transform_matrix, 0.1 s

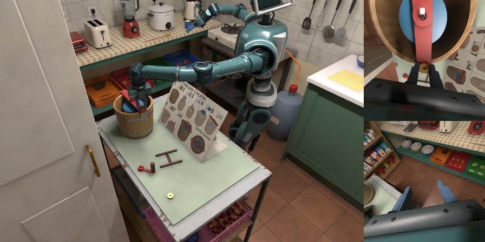R 486 -272 1202, 77 0 -64, 0 -100 0, 65. L 592 437 1050, 0 -1 -100, -83 -55 1, 24. Base. Camera 171 1417 1835, 16 -75 -64, -98 -21 0
right matrix: 0.641 0.001 0.768 0.486 -0.003 -1.000 0.004 -0.272 0.768 -0.005 -0.641 1.202; gripper: 0.065
left matrix: 0.555 -0.832 -0.004 0.592 -0.832 -0.555 -0.007 0.437 0.004 0.007 -1.000 1.050; gripper: 0.024
base: 0.000 0.000 0.000

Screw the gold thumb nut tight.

right matrix: 0.640 0.001 0.768 0.485 -0.003 -1.000 0.004 -0.272 0.768 -0.005 -0.640 1.202
left matrix: 0.114 -0.994 -0.002 0.591 -0.994 -0.114 -0.004 0.439 0.004 0.002 -1.000 1.051; gripper: 0.000
